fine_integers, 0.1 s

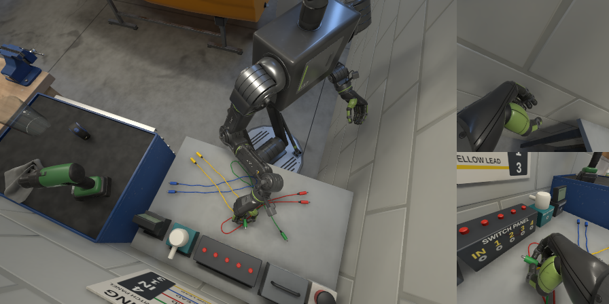R 294 -477 57, 43 -29 -86, -56 -83 0, 1, tips 17 35 105, 18 57 108, 6 45 63, -10 42 56, -22 41 51. L 274 185 80, 61 -66 -45, -66 -73 18, 27, tips 15 -26 124, 21 -68 126, 4 -68 126, -12 -68 122, -28 -71 109. Base. Camera 345 -519 954, -34 19 -92, 62 78 -7
29446,-47691,5699,27595,-8504,7681,80,1669,3485,10549,1845,5671,10804,626,4459,6313,-1000,4209,5618,-2165,4132,5131,27372,18535,8015,21943,-6989,12406,2681,1503,-2599,12433,2096,-6782,12563,410,-6778,12562,-1244,-6824,12167,-2759,-7061,10921,0,0,0

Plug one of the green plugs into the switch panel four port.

26493,-49786,5230,26694,-10746,7035,0,2006,5365,9439,2302,3767,9495,626,4467,6313,-1047,4165,5671,-2127,4131,5132,27377,18527,8036,21938,-6986,12411,2691,1514,-2566,12440,2092,-6864,12539,412,-6722,12515,-1247,-6818,12170,-2740,-6999,10918,-4,0,2
